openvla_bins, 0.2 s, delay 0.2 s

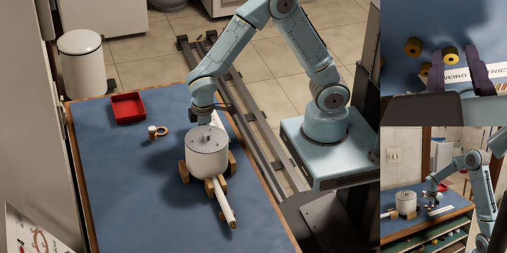R 42 20 2001, 3 78 62, -24 -60 76, 27. Camera 2172, -3 -78 -62

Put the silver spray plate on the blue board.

128 107 105 128 128 128 116
